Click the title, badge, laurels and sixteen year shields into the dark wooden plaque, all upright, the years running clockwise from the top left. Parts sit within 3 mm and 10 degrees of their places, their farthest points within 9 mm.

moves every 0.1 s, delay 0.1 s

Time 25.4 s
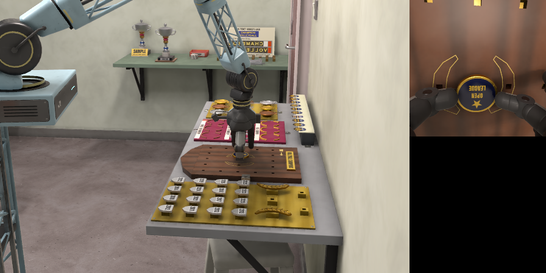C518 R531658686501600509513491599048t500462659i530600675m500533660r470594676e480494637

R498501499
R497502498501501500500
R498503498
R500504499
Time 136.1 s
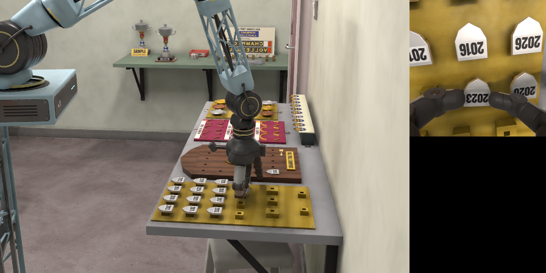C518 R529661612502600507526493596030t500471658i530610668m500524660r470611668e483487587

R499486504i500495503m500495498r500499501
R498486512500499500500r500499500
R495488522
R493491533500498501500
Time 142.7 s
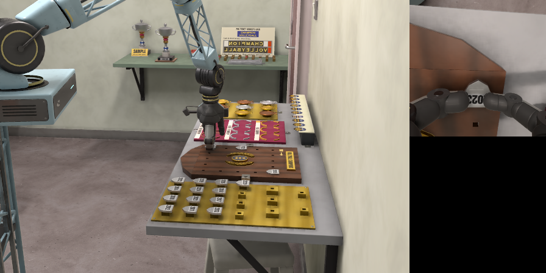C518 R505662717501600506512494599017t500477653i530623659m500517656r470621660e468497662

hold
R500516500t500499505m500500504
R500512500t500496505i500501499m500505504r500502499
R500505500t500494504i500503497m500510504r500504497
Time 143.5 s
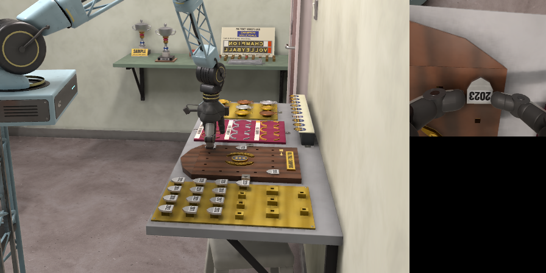C518 R506658714501600506511494599038t500469657i530624657m500530660r470625657e468493658

R510490460t500499501
R513495452m500498499
R515496449
R515497447
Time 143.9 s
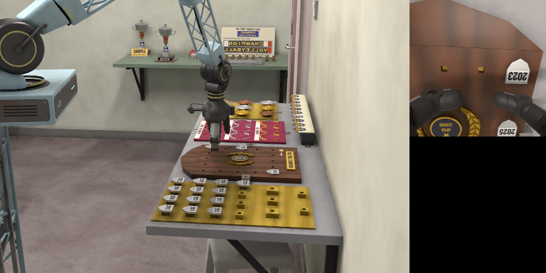C518 R512655695501600506511494599039t500468658i530624657m500530660r470625657e472487645

R514498446
R514499446499500500500
R514499447
R514500447
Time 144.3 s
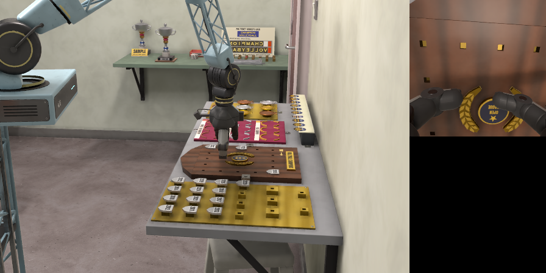C518 R518654673501600506511494599039t500468658i530624657m500530660r470625657e476484630

R515501446e507498468
R515502446499500500500e507500468
R514503448
R513504451
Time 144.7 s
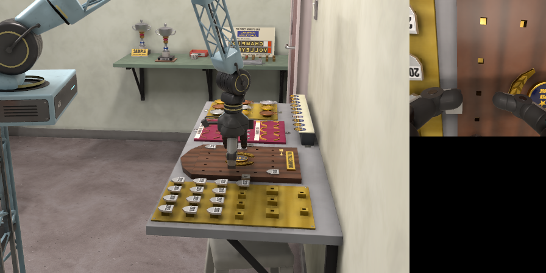C518 R525655651501600505511495599039t500468658i530624657m500530660r470625657e480484615

R513504454
R511505461
R509506468499500501500
R506509477
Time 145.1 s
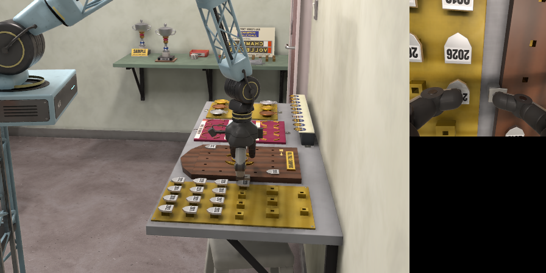C518 R529657635501600505511495599039t500468658i530624657m500530660r470625657e482485605

R504510485
R502509492
R501507497
R500504500
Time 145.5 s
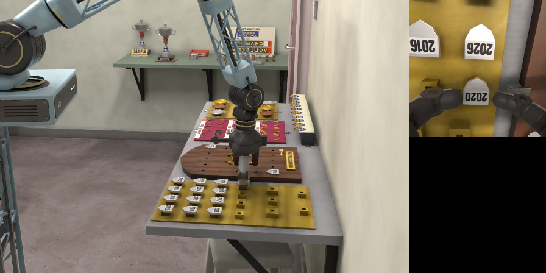C518 R531661629500600504511496599039t500468658i530624657m500530660r470625657e484489600

hold
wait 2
Rt500502500m500498500
Rt500505500m500495500
R500500500
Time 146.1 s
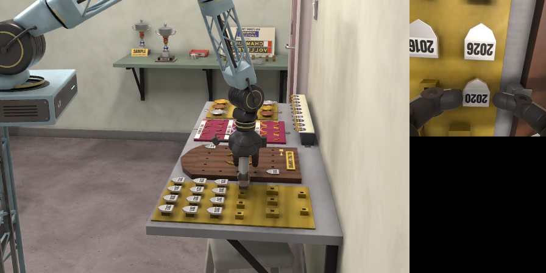C518 R531661629500600504511496599037t500469658i530624657m500529660r470625657e484489600

Rm500495500
Rt500500499m500495500
Ri500499501m500498499r500499501
Rt500501498i500493506m500496498r500494505
Rr500493506
Rt500504499i500492506m500496499r500493506
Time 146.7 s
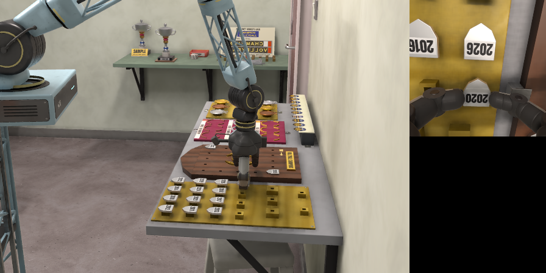C518 R531661630500600504511496599030t500471658i530621660m500524660r470622659e484489600

Ri500492506r500492506
Ri500492506r500492506
R500499500i500492505r500492506
Ri500492505r500493505
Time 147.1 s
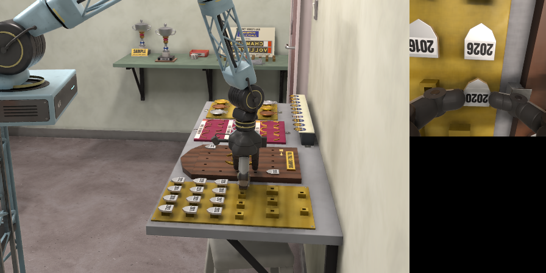C518 R531661629500600504511496599030t500472658i530613666m500524660r470614666e484489600

R500497500i500494504m500495498
R500494500i500494503r500498501
R499489501
R497485503r500499500
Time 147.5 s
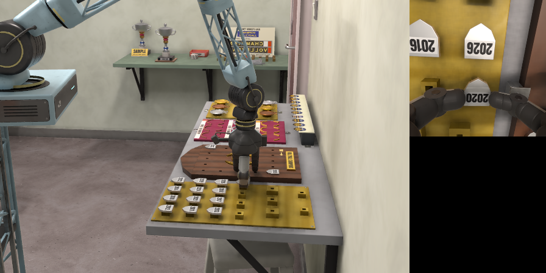C518 R531659630500600504511496599029t500472658i530604672m500524660r470607670e483487600

R493485511r500498501
R488487520r500497502
R482491528500500500500r500496502
R479492533
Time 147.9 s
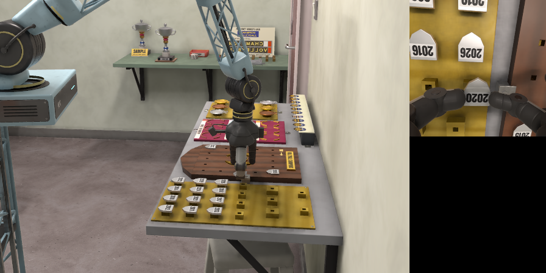C518 R528654634500600504511496599029t500472658i530602672m500524660r470606671e481483603

R475495538
R473497542501500500500
R472499544
R472500542
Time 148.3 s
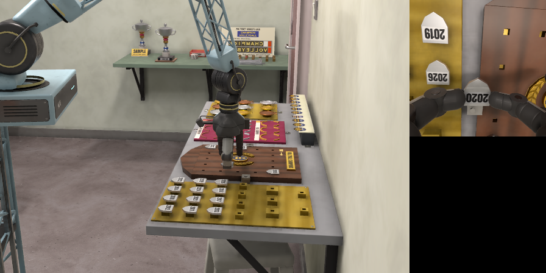C518 R516652652501600505511495599029t500472658i530602672m500524660r470602673e475478619

R474502540
R477504536
R480505531
R483507525501499500500
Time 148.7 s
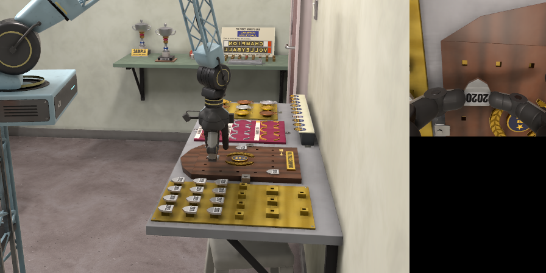C518 R507653666501600505511495599029t500472658i530602672m500524660r470602673e472478630

R488509518
R493511510
R497510505
R499507502
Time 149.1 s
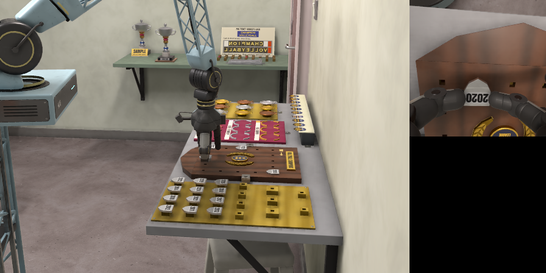C518 R501657674501600506510494599029t500472658i530602672m500524660r470602673e471481638

hold
hold
R500500499
hold
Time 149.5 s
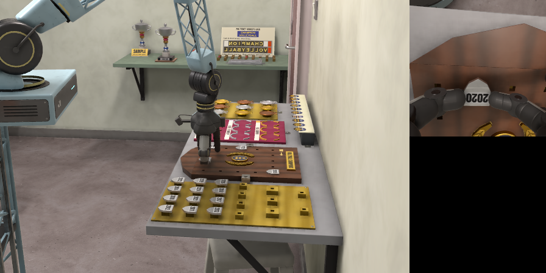C518 R501658675501600506510494599029t500472658i530602672m500524660r470602673e472482638

hold
hold
R500500499499501500500
R500500499499502500500
R499502499
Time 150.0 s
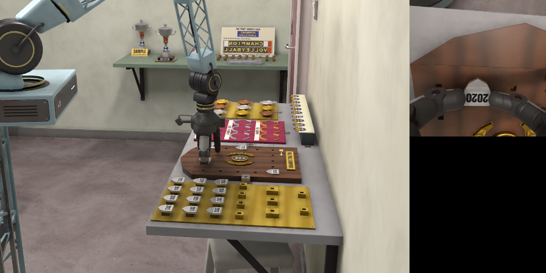C518 R501659674501600505511495599029t500472658i530602672m500524660r470602673e471482639

R500504499
R500504500
R500503500
R500502500
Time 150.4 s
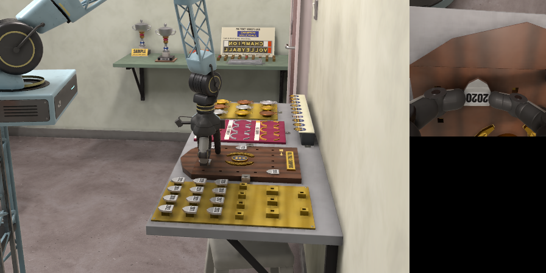C518 R501660674501600505512495599029t500472658i530602672m500524660r470602673e472483640

hold
hold
hold
Rt500501500m500497499
Rt500501500m500499500
